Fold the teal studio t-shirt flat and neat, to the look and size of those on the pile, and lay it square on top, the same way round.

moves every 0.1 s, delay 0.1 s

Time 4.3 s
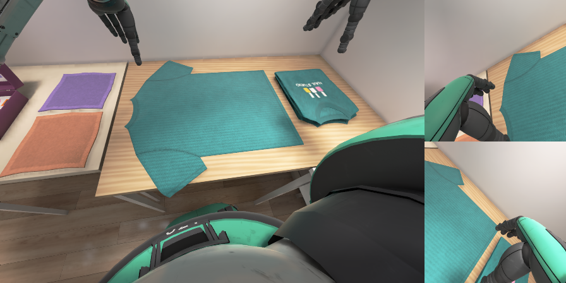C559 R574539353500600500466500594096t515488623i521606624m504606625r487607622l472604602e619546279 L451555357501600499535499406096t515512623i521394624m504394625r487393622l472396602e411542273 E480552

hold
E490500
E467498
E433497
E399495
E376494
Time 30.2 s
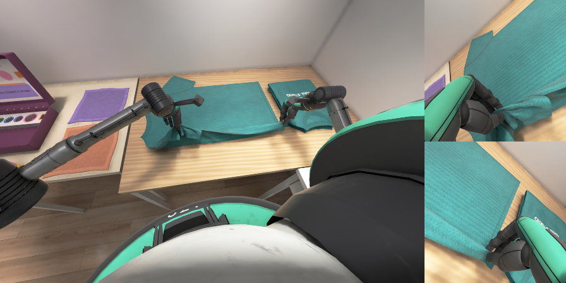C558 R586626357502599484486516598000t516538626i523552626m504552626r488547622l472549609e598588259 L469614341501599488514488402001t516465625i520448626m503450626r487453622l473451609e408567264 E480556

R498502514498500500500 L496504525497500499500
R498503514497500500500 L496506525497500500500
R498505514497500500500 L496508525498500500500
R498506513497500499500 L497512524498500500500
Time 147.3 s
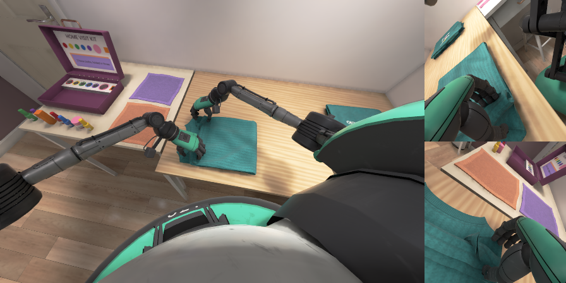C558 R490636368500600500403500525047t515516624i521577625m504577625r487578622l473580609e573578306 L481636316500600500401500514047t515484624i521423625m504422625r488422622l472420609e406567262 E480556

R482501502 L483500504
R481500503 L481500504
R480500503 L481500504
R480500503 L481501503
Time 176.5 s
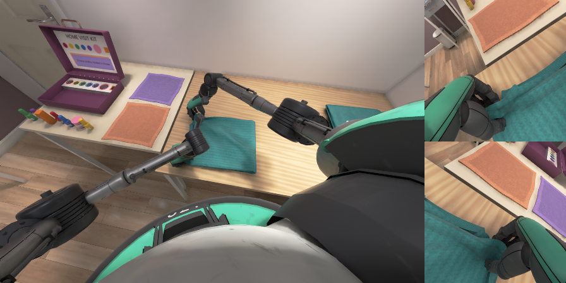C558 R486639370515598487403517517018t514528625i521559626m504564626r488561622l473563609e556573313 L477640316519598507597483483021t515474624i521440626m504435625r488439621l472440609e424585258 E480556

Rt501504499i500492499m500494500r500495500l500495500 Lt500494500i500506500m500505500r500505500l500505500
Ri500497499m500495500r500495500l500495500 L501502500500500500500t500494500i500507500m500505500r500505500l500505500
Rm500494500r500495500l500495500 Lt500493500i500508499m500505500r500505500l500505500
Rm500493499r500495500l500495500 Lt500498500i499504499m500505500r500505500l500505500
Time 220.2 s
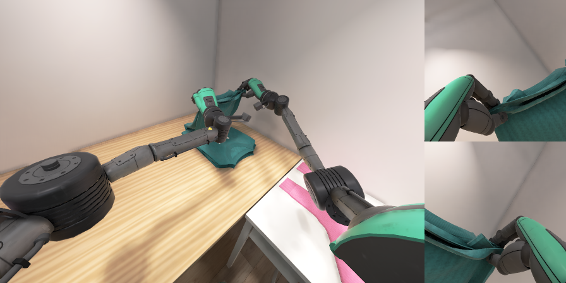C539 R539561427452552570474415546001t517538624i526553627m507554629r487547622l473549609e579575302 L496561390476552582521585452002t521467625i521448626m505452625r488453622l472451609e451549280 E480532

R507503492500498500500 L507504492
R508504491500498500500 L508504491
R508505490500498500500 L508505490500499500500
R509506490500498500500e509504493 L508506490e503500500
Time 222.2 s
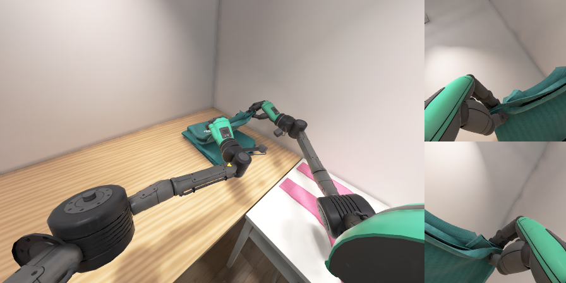C539 R553581411442552563469415542001t517538624i526553627m507554629r487547622l473549609e585586290 L510581374474552581522585452002t521467625i521448626m505452625r488453622l472451609e458564275 E480532

R501505498 L501505497e502507497
Le501505498
L500500500
hold
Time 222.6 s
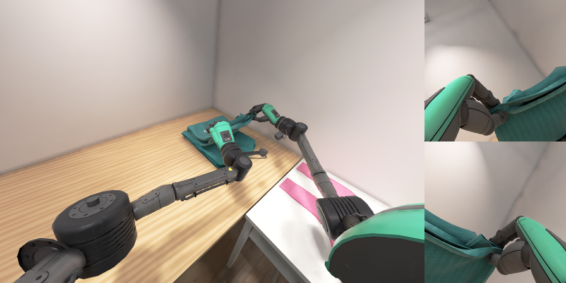C539 R554583410442552562468415542001t517538624i526553627m507554629r487547622l473549609e585586289 L511583373474552581522585452002t521467625i521448626m505452625r488453622l472451609e458566274 E480532

hold
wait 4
R498497502 L498496502
R497494503500501500500 L496493503
R495492505 L495491505
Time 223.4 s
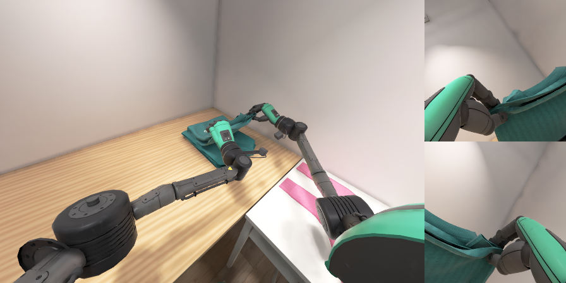C539 R553583410442552562469415542001t517538624i526553627m507554629r487547622l473549609e585586290 L511583374474552581522585452002t521467625i521448626m505452625r488453622l472451609e458566274 E480532

R495491505500502500500 L495491505
R494491505500502500500 L495489506
R494490505500502500500 L494488506
R494489506501502500500 L494488506500501500500
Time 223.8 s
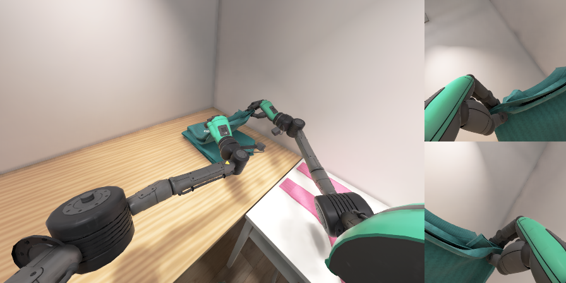C539 R551579413443553563470415543001t517538624i526553627m507554629r487547622l473549609e584585291 L508579376474552581522585452002t521467625i521448626m505452625r488453622l472451609e457565275 E480532

R494488506501502500500 L494488506
R493488507500502499500 L493487506
R493486507500502500500 L493486506
R493486507500503500500 L493485507
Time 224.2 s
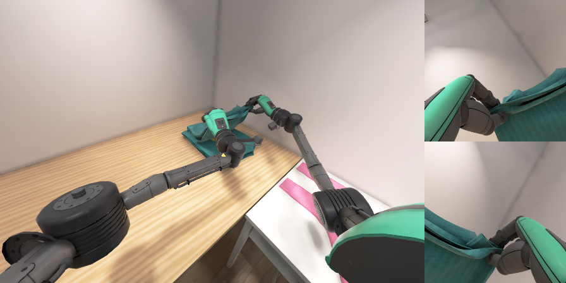C539 R548575416445553565470415544001t517538624i526553627m507554629r487547622l473549609e584584293 L506574379475552581522585452002t521467625i521448626m505452625r488453622l472451609e455563276 E480532

R493486506 L494484507
R493485506500502499500 L493483507
R494485507501503499500e504492506 L493483506
R493484507501503500500e504492506 L493483506500501500500e493490504
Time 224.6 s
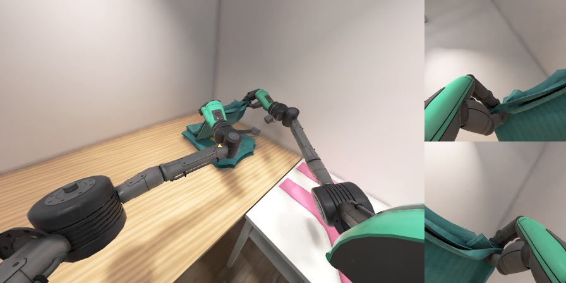C539 R546569418448553567471415545001t517538624i526553627m507554629r487547622l473549609e583581295 L503568382475552581522585452002t521467625i521448626m505452625r488453622l472451609e453560277 E480532

R493484506500503500500e502493506 L493482506e493488504
R493482506500503500500e500493506 L493482506e494485504
R493483505501503500500e500492506 L493481506e494483504
R493483506501503500500 L493481506501501501500e493485504
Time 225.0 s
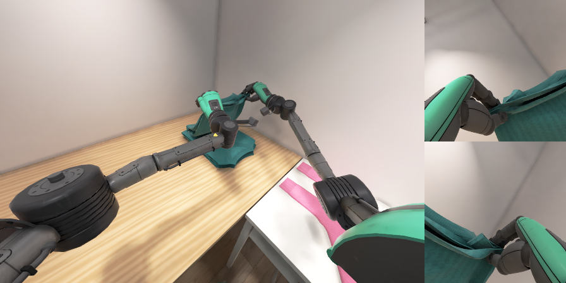C539 R543562421451553569473415545001t517538624i526553627m507554629r487547622l473549609e585578298 L500560385476553582521585452002t521467625i521448626m505452625r488453622l472451609e451555279 E480532

R493483506501503500500 L493481507e493489501
R493482506501503500500 L492481507501502500500e493491502
R493481506501503500500 L492479506501502500500e492490501
R493482506501503500500 L493480505501502501500e493487502
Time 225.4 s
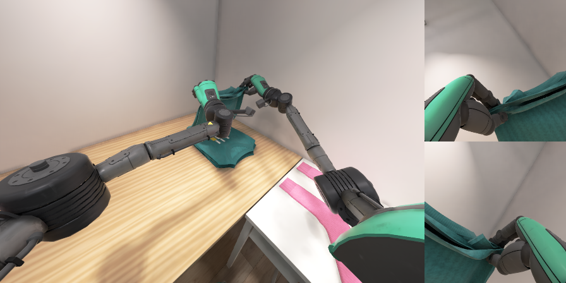C539 R540555424454551572475414545001t517538624i526553627m507554629r487547622l473549609e585574300 L497553388477551583520586452002t521467625i521448626m505452625r488453622l472451609e448550280 E480532

R494482505502503500500 L494480505502501501500e494483502
R495483504502503501500 L495481504502501500500e494484501
R496483503501503501500 L496481503501502500500
R498482501501503500500 L498481501
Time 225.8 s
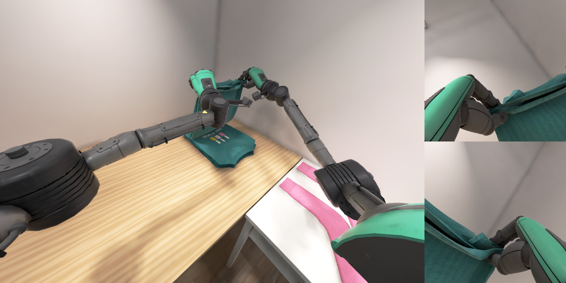C539 R538548426456550575478413545001t517538624i526553627m507554629r487547622l473549609e584571303 L495545390479550584519587453002t521467625i521448626m505452625r488453622l472451609e446544281 E480532

R499483499501503500500 L499482499501501501500
R501483497 L501483497
R502484496501501500500 L502484496501501500500
R503485495501501500500 L503484495501501500500e496487500
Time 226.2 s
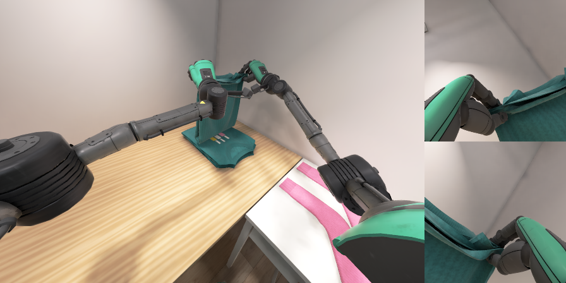C539 R538541426459549577479413544001t517538624i526553627m507554629r487547622l473549609e586567304 L495538390480549585517587454002t521467625i521448626m505452625r488453622l472451609e444541281 E480532

R503486494501502500500 L503484494501501500500e496482500
R504486493 L504485492501501501500e496485500
R505487492501501500500 L505487492
R506488492501501500500 L506488492501501500500
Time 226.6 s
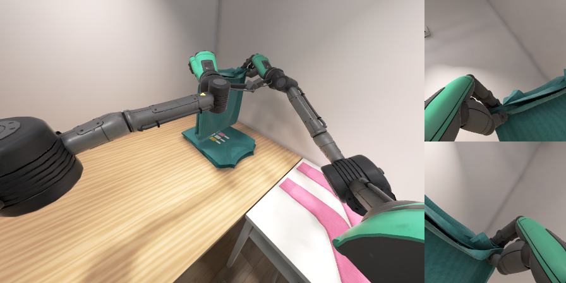C539 R539536424460548578480412544001t517538624i526553627m507554629r487547622l473549609e588567303 L496532388480548586516588455002t521467625i521448626m505452625r488453622l472451609e443535281 E480532

R506488492501501500500 L506488492501501500500
R505489492501501501500 L505489491
R505490492 L505489491
R505491492 L505490492501501500500
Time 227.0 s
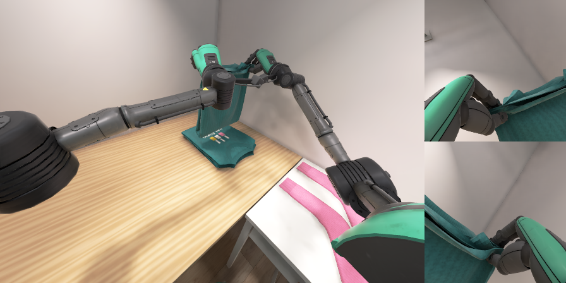C539 R541531421461547579481412543001t517538624i526553627m507554629r487547622l473549609e590567302 L499527384481547586516588455002t521467625i521448626m505452625r488453622l472451609e442534281 E480532

R506492493501501500500 L505492493
R503495495 L503495496
L501498498
hold
